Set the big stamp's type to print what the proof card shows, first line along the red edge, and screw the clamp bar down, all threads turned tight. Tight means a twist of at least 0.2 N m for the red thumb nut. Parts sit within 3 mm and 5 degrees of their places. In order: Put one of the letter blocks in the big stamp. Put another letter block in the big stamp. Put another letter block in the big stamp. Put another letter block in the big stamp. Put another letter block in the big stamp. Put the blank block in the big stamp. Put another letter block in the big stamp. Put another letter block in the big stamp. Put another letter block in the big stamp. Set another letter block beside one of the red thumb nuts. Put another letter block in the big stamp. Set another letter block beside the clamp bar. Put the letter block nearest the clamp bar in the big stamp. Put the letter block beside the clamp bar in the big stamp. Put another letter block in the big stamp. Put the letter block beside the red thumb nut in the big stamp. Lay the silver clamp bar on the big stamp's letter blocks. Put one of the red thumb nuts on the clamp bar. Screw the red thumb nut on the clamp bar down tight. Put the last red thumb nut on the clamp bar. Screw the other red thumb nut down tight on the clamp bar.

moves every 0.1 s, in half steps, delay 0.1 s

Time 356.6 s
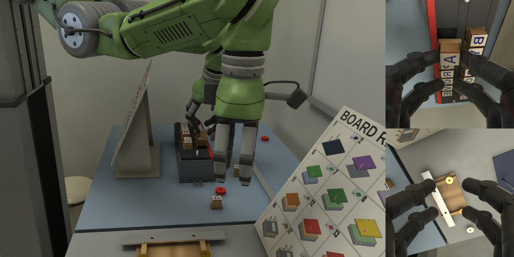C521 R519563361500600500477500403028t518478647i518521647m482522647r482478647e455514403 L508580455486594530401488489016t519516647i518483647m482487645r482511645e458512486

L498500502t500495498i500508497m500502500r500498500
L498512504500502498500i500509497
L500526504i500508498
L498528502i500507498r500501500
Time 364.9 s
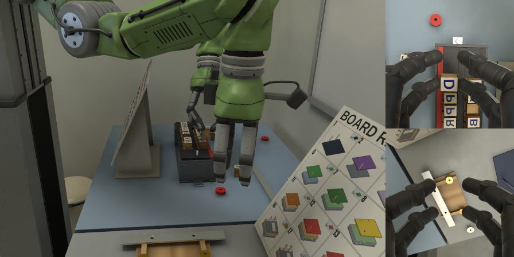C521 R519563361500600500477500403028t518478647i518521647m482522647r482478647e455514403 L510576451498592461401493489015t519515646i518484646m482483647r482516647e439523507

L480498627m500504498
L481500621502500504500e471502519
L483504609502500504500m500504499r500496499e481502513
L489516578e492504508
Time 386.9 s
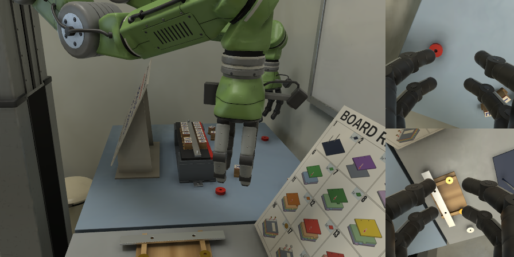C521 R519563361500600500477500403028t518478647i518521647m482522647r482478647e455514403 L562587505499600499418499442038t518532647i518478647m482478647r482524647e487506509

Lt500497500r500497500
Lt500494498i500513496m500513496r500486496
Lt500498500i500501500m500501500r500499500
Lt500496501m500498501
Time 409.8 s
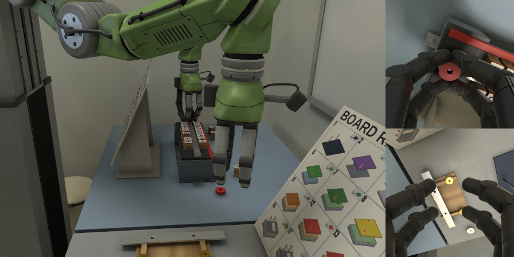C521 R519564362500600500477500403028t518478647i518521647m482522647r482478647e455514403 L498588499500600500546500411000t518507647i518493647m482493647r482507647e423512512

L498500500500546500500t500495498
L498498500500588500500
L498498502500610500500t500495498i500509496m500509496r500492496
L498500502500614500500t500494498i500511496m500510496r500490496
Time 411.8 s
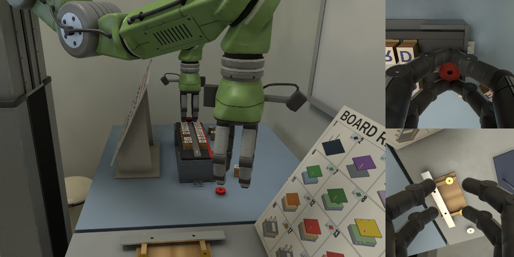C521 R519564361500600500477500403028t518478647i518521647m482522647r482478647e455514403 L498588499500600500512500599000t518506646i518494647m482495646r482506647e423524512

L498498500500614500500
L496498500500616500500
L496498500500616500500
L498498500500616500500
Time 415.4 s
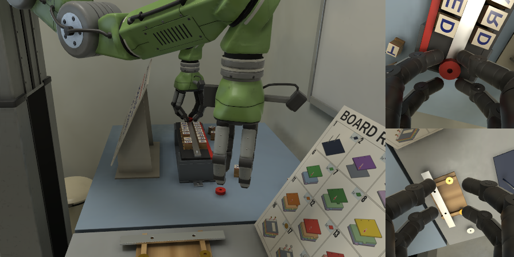C521 R519564361500600500477500403028t518478647i518521647m482522647r482478647e455514403 L498588499500600500420500440013t518515646i518486646m482485647r482514646e423513512

L498498500500384500500
L498498502500384500500
L498500502500384500500
L498502500500384498500
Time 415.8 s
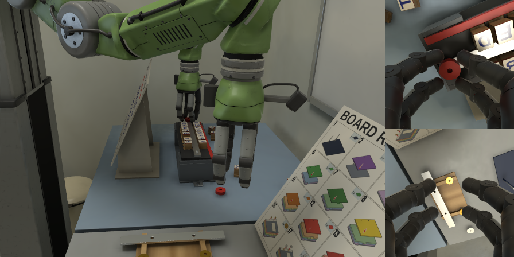C521 R519564361500600500477500403028t518478647i518521647m482522647r482478647e455514403 L498588499500600500481500402013t518515646i518486646m482485647r482514646e424511512

L498502500500392498500
L498502500500430500500
L498500500500472500500
hold
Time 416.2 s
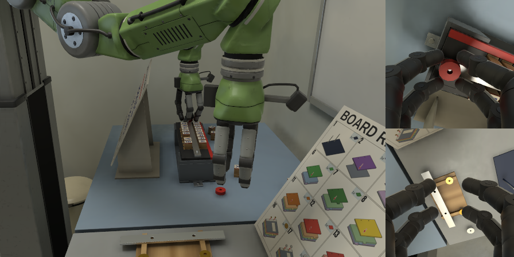C521 R519564361500600500477500403028t518478647i518521647m482522647r482478647e455514403 L498589499500600500551500414013t518515646i518486646m482485647r482514646e424509512

hold
Lt500498500i500502500m500503500r500498500
Lt500496500i500504500m500505500r500496500
Lt500496500i500504500m500505500r500496500
Lt500496500i500504500m500505500r500496500
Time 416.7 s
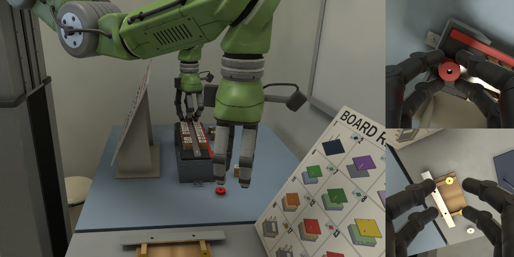C521 R519564361500600500477500403028t518478647i518521647m482522647r482478647e455514403 L498588499500600500551500414008t518512646i518488646m482489647r482512646e424509512

Lt500496500i500504500m500505500r500496500
Lt500496500i500504500m500505500r500496500
L498498502500508500500t500496500i500505500m500504500r500495500
L498498502500546500500t500499500i500502500m500503499r500499500
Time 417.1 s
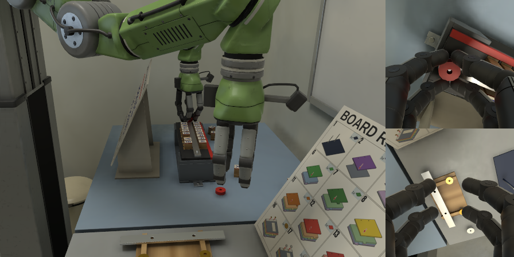C521 R519564361500600500477500403028t518478647i518521647m482522647r482478647e455514403 L498588499500600500551500414000t518507647i518492647m482493647r482508647e424509512

L498500502500588500500t500496498i500506497m500507496r500494497
L498500500500612500500t500491496i500512494m500514493r500487494
L498500500500616500500t500490495i500514493m500515493r500485493
L498498502500616500500t500491496
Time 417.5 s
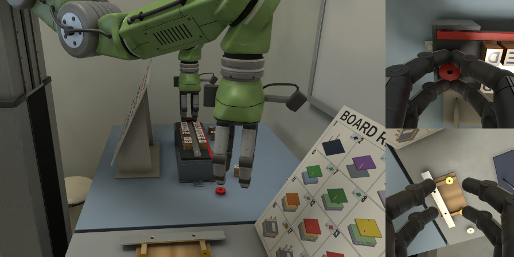C521 R519564361500600500477500403028t518478647i518521647m482522647r482478647e455514403 L498588499500600500490500400000t518505646i518494646m482495646r482507646e424511512

L498498502500616500500r500486494
L498498500500618500500
L498498500498618500500
L498498502498616500500
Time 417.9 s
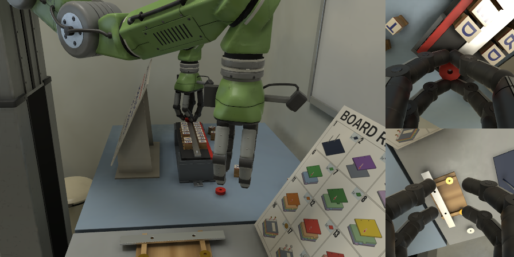C521 R519564361500600500477500403028t518478647i518521647m482522647r482478647e455514403 L498588499500600500420500441000t518505646i518494646m482496646r482507647e423513512

L498500502500616500500
L498500500500616500500
L498498500500616500500
L498498502500616500500
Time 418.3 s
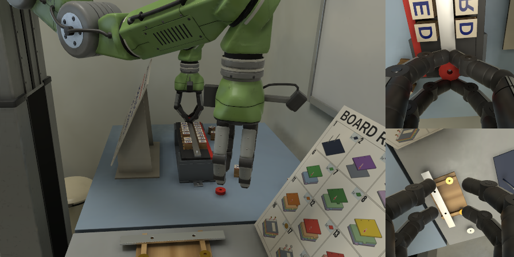C521 R519564361500600500477500403028t518478647i518521647m482522647r482478647e455514403 L498588499500600499402500520000t518505646i518494646m482496646r482507647e423516512

L498498500500618500500
L498500500500618500500
L498500500500616500500
L498498502500616500500
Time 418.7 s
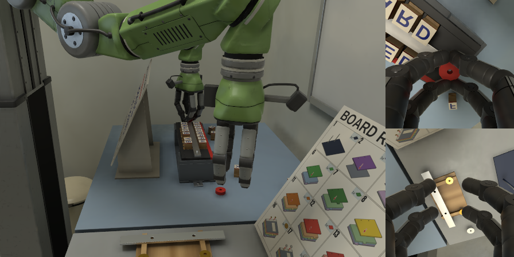C521 R519564362500600500477500403028t518478647i518521647m482522647r482478647e455514403 L498589499500600500449500586000t518505646i518494646m482496646r482507647e423518512

L498498502500616500500
L498498500500616500500
L498498500500616500500
L498498500500618500500
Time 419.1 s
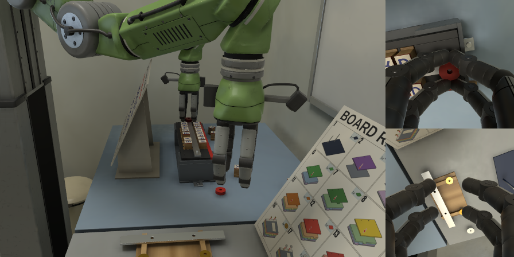C521 R519564361500600500477500403028t518478647i518521647m482522647r482478647e455514403 L498588499499600500520500598000t518505646i518494646m482496646r482507647e423520512

L498498502500618500500
L498498500500616500500
L498498500500616500500
L498498500500616500500
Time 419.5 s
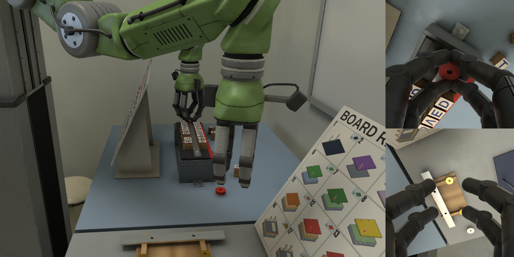C521 R519564361500600500477500403028t518478647i518521647m482522647r482478647e455514403 L498588499499600501586500551000t518505646i518494646m482496646r482507647e423522512

L498498502500616498500
L498498502498618498500
L498498500500610500500
L498500500500570500500
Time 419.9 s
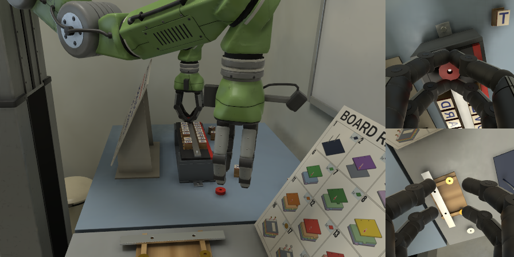C521 R519564361500600500477500403028t518478647i518521647m482522647r482478647e455514403 L498588499500600500592500460000t519505646i518494646m482496646r482507647e422525512

L498500500500528500500
Lt500493497i500511495m500511495r500488495
Lt500495498i500509496m500509496r500490496
hold
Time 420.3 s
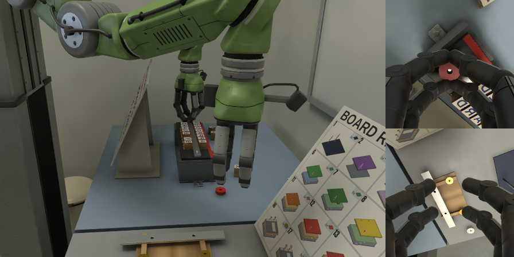C521 R519564362500600500477500403028t518478647i518521647m482522647r482478647e455514403 L498589499500600500581500442000t519505646i518493646m482496646r482507647e422526512

hold
hold
L496500500
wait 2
Lt500494497i500510496m500510495r500489495
Lt500493497i500512495m500511495r500488495
L498500500500474500500t500495497i500510495m500510495r500489495
L498500500500426500500t500501499i500503498m500502498r500496497
L498498500500392500500t500507500i500495500m500493500r500504499
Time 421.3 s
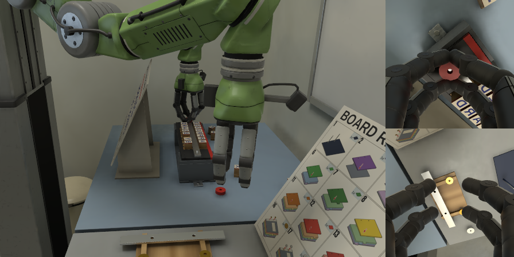C521 R519564362500600500477500403028t518478647i518521647m482522647r482478647e455514403 L498589499500600500588500453000t519506646i518494646m482496646r482507647e422525512

L498496500500380500500t500508501i500492501m500491500r500507500
L498496500500378500500i500492501r500507501
L498496500500376500500i500494501
L498498502500376500500i500498500
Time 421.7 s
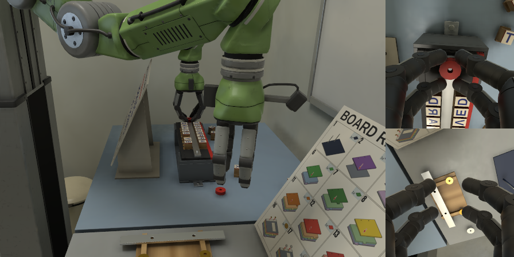C521 R519564361500600500477500403028t518478647i518521647m482522647r482478647e455514403 L498588499500600500593500536011t519514647i518487647m482487646r482513646e422522512

L498498502500378500500m500499500
L498500502500378500500
L498500500500378500500
L498498500500376500500
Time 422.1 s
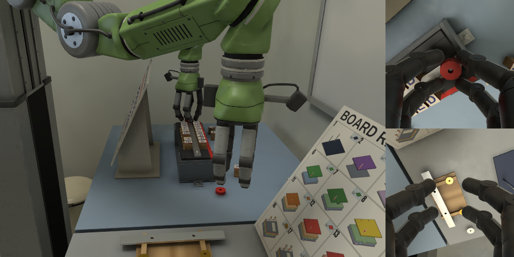C521 R519564361500600500477500403028t518478647i518521647m482522647r482478647e455514403 L498588499499600500541500591013t519514647i518486647m482486646r482514647e423520512

L498498502500376500500
L498498502500378500500
L498500502500378500500
L498500500500378500500
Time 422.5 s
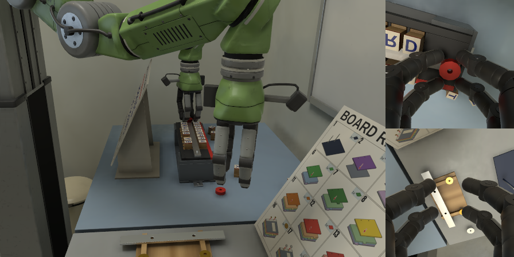C521 R519564361500600500477500403028t518478647i518521647m482522647r482478647e455514403 L498588499499600500456500590012t519514647i518486647m482486646r482514647e423517512

L498500500500378500500
L498498502500378500500
L498498502500378498500
L496500502500378500500
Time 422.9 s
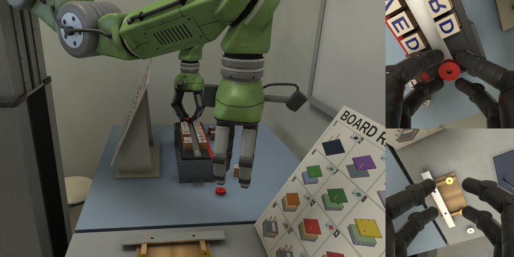C521 R519564361500600500477500403028t518478647i518521647m482522647r482478647e455514403 L498588499499600499401500512012t519514647i518486647m482486646r482514647e423513512

Re500498500 L498500500500378500500e498502500
L498498500500376500500
L498498500500376500500e498500500
Re500498500 L498500502500378500500e498504500
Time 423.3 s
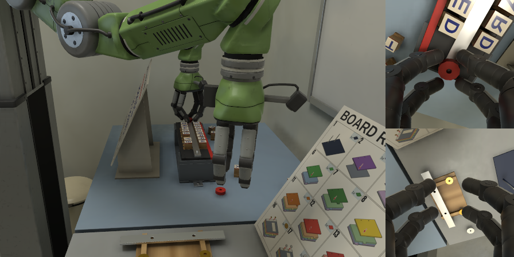C521 R519564361500600500477500403028t518478647i518521647m482522647r482478647e455514403 L498588499500600499428499431012t519514647i518486647m482486646r482514647e423512512

L498502502500378500500
L498502500500404500500
L498502500502450500500
hold
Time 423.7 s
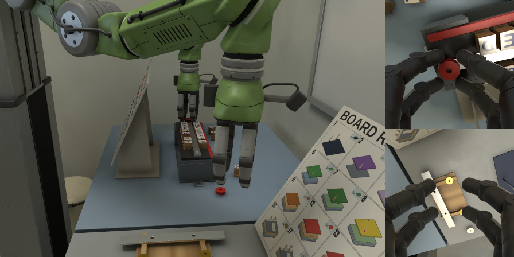C521 R519564361500600500477500403028t518478647i518521647m482522647r482478647e455514403 L498589499500600499490499401012t519514647i518486647m482486646r482514647e423512512

hold
hold
Lt500494500i500505500m500505500r500495500
hold
Lt500494500i500505500m500505500r500494500
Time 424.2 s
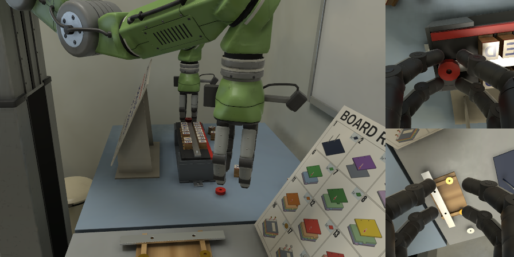C521 R519564361500600500477500403028t518478647i518521647m482522647r482478647e455514403 L498589499500600500496500400010t519513647i518486647m482487647r482514647e423512512

Lt500494500i500505500m500505500r500494500
L498498502498526500500i500505500m500505500r500494500
L498498502498572500500t500498499i500502499m500501499r500498499
L498500502500608500500t500496497i500506497m500505497r500495497
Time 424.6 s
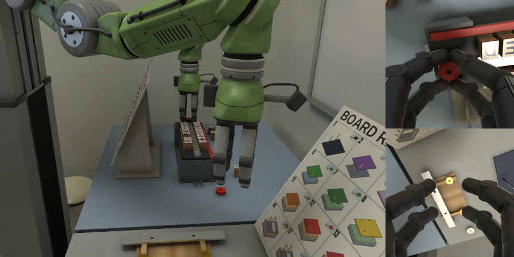C521 R519564361500600500477500403028t518478647i518521647m482522647r482478647e455514403 L498588499500600499483499401000t519506648i518492647m482492647r482507647e423513512

L498500500500620498500t500491495i500513494m500512494r500488494
L498500500500622500500t500489495i500515493m500515494r500485493
L498498500500622500500
L498498500500622500500
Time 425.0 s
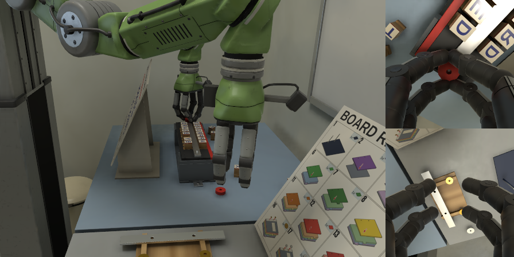C521 R519564362500600500477500403028t518478647i518521647m482522647r482478647e455514403 L498589499500600500414500448000t519504646i518493646m482495646r482506646e423515512

L498498500500620500500
L498498500500620500500
L498498500500622500500
L498500500500622500500
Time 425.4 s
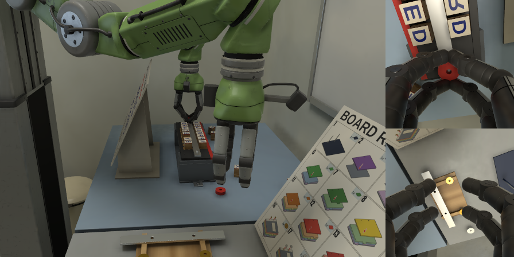C521 R519564362500600500477500403028t518478647i518521647m482522647r482478647e455514403 L498589499500600500405500532000t519503646i518492646m482495646r482506646e423518512

L498500500500622500500
L498498500500622500500
L498498500500622500500m500512494
L498500500500622502500
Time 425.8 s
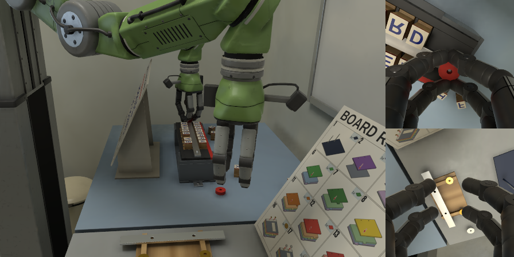C521 R519564362500600500477500403028t518478647i518521647m482522647r482478647e455514403 L498589499500600500454500589000t519504646i518493646m482495646r482506647e422520512

L498498500500620500500
L498498500500620500500
L498498500500622500500
L498498500500622500500
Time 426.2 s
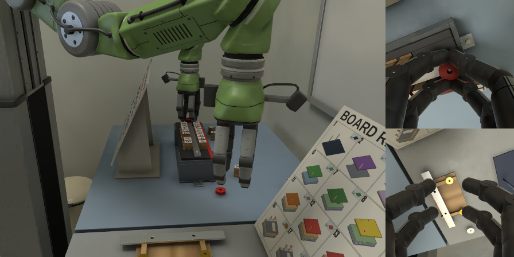C521 R519564362500600500477500403028t518478647i518521647m482522647r482478647e455514403 L498589499500600500548500588000t519504646i518492646m482495646r482506647e422523512

L498498500500622500500
L498498500500620500500
L496498500500620500500
L498500500500622500500
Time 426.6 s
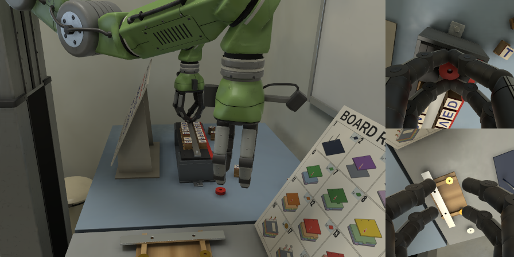C521 R519564362500600500477500403028t518478647i518521647m482522647r482478647e455514403 L498589499500600500598500520000t519503646i518492646m482495646r482506646e422525512

L498498500500622500500
L498498500500596500500
L498500500500550500500
Lt499494497i500512495m500510495r500487494
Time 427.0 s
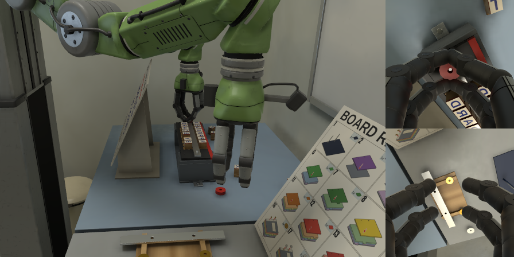C521 R519564362500600500477500403028t518478647i518521647m482522647r482478647e455514403 L498588499500600501585500448000t519502645i518493646m482495646r482506646e422527512

Lt499495498i500510496m500508496r500489495
Lt499494498i500512495m500510496r500488495
L498498500500476500500t499496498i500510496m500507497r500491496
L498494500500434500500t499506499i500500498m500497499r500502498
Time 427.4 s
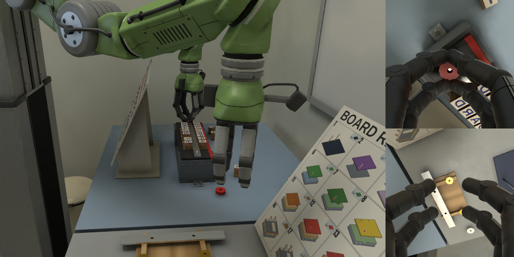C521 R519564362500600500477500403028t518478647i518521647m482522647r482478647e455514403 L498588499500600501585500447000t519503646i518492647m482495646r482506647e422527512

L496490500500400498500t500517500i500488499m500485500r500514500
L496488500500388498500t500518500i500483500m500482500r500518500
L498488502500386500500t500514501m500485501r500515501
L498492502500384500500
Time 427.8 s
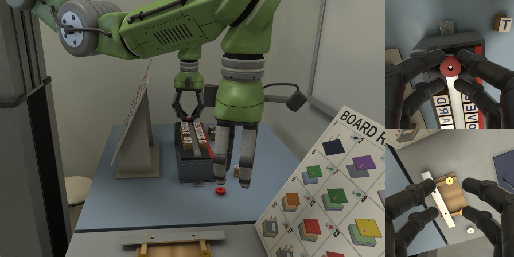C521 R519564361500600500477500403028t518478647i518521647m482522647r482478647e455514403 L498587499500600501599500514024t519520646i518481646m482481646r482519646e422524512

L496496502500384500500
L496498502500386500500
L494500502500386500500
L494500502500384498500
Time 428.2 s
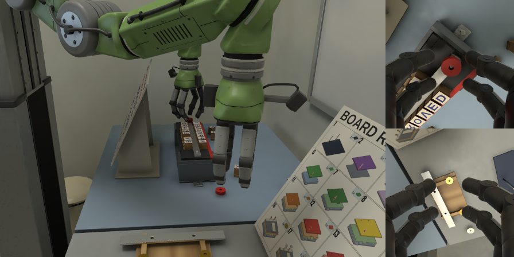C521 R519564361500600500477500403028t518478647i518521647m482522647r482478647e455514403 L498586499500600501556500583032t518524647i518476647m482476646r482524646e422521512

L492500502500384498500
L494500502500384500500
L494500502498384500500
L494500502500386500500
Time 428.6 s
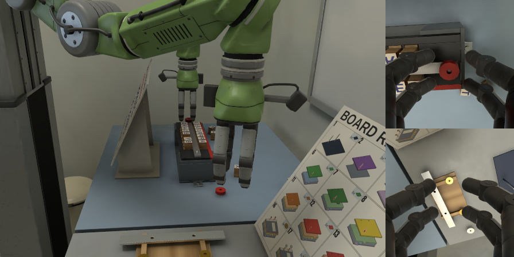C521 R519564361500600500477500403028t518478647i518521647m482522647r482478647e455514403 L497586499500600500476499597033t518524647i518476647m482476646r482524646e421518513

L494500502500386500500
L494500502500386500500
L494500502500384498500
L494500502500384498500
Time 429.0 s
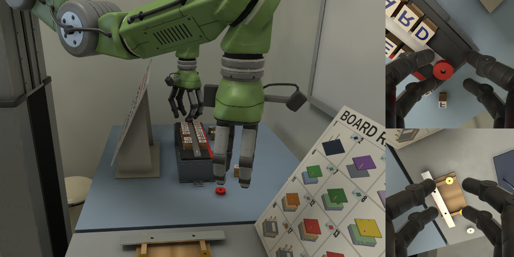C521 R519564361500600500477500403028t518478647i518521647m482522647r482478647e455514403 L496586499499600500413499549033t518524647i518476647m482476646r482524646e420515513

L494500502500384500500
L494500502500384500500
L494500502500386500500
L492500502500386500500
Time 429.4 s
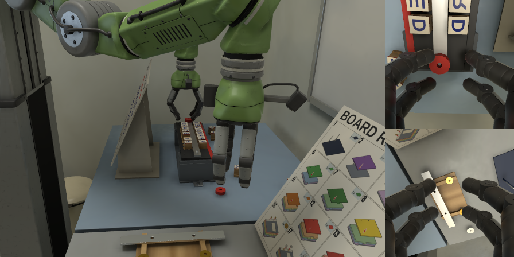C521 R519564361500600500477500403028t518478647i518521647m482522647r482478647e455514403 L495587499500600500405500468033t518524647i518476647m482476646r482524646e420512513

L494500502500384500500
L494500502500384500500
L494506502500404500500
L496516502500434500500
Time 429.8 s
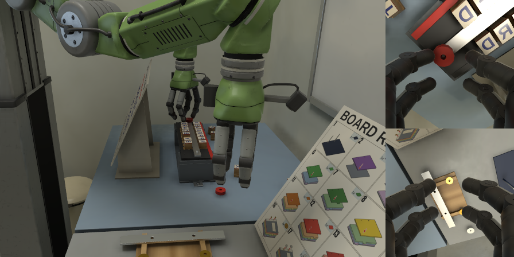C521 R519564361500600500477500403028t518478647i518521647m482522647r482478647e455514403 L494587499499600500459499409033t518524647i518476647m482476646r482524646e420509513

L496518502500464500500
hold
hold
hold
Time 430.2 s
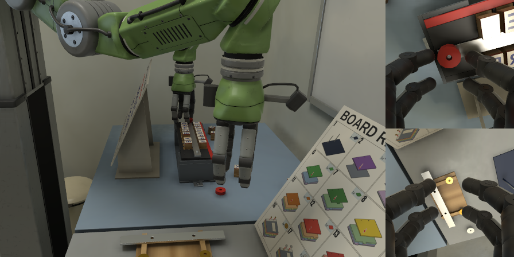C521 R519564361500600500477500403028t518478647i518521647m482522647r482478647e455514403 L494589499500600499481499402032t518524647i518476647m482476646r482524646e420509513

Lt500495500i500505500m500505500r500495500
hold
Lt500495500i500505500m500505500r500495500
L498504502t500495500i500501500m500505500r500495500
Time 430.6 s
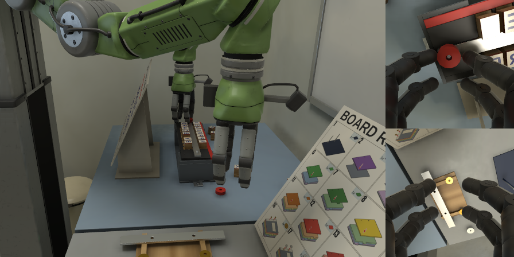C521 R519564361500600500477500403028t518478647i518521647m482522647r482478647e455514403 L494589499500600499481499402026t518521647i518479647m482480646r482520647e420509513

Lt500495500i500500499m500505500r500495500
Lt500495500i500500499m500505500r500495500
Lt500499500m500505500r500495500
Li500500501m500505500r500495500
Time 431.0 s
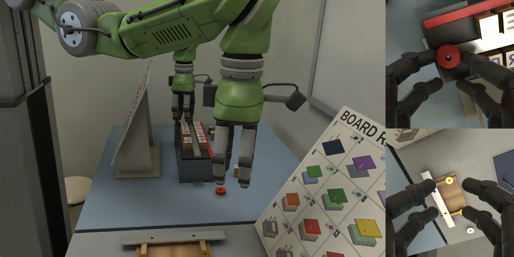C521 R518564361500600500477500403028t518478647i518521647m482522647r482478647e455514403 L494589499500600499481499402024t518518647i518478646m482485647r482515647e420509513

Lm500505500r500495500
Lm500505500r500495500
Lm500505500r500495500
Li500500499m500505500r500495500
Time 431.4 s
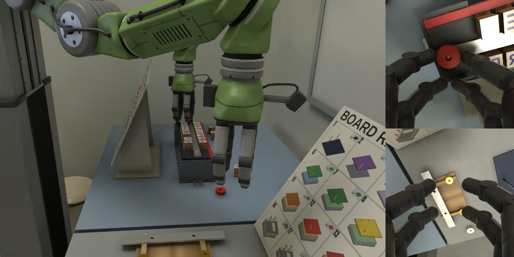C521 R518564361500600500477500403028t518478647i518521647m482522647r482478647e455514403 L494589499500600499481499402024t518518647i518478647m482492647r482508647e420509513

Lt500494498i500509497m500506497r500494497
Lt500484493i500524490m500520488r500480488
Lt500474487i500536482m500532478r500468478
Lt500472485i500539478m500534475r500466475
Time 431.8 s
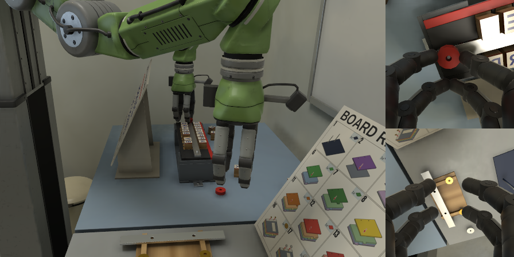C521 R519564361500600500477500403028t518478647i518521647m482522647r482478647e455514403 L494589499500600499481499402020t518516646i518480646m482495645r482505645e420509513

L496502504502516500500t500473486i500538479m500533476r500467476e498508500
L498502508502546500500
L499502512500568500500r500467477
L499500514500576502500t500475487
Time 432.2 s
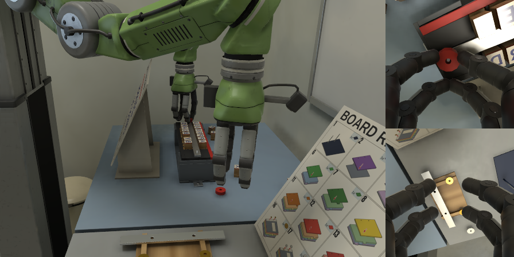C521 R519564361500600500477500403028t518478647i518521647m482522647r482478647e455514403 L495589500500600499456499410016t519514645i518482646m482495645r482505645e420511513

L499500514502576500500
L501500512502578500500
L503500512500578500500
L506500510500578500500
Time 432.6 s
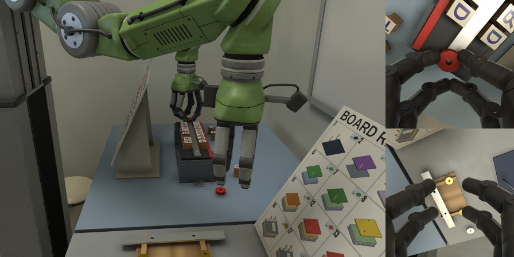C521 R519564361500600500477500403028t518478647i518521647m482522647r482478647e455514403 L496589502500600500416500446016t520515645i518483645m482495645r482505645e421513512

L506500510500562500500
L502500508502532500500
hold
Lt498475487i501535481
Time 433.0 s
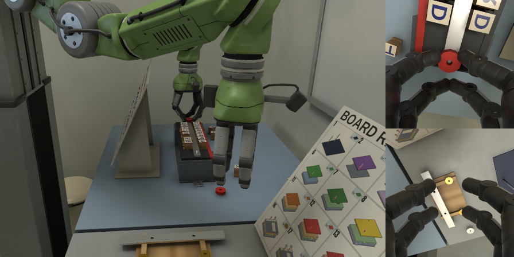C521 R519564361500600500477500403028t518478647i518521647m482522647r482478647e455514403 L497589502500600500405500470015t520515645i518483645m482495645r482505645e422514512

hold
L498500506500504500500t499487494i501519492m500518490r500482490
Lt501500500i500501500m500501500r500499500
Lt500501500i500499500m500499500r500501500
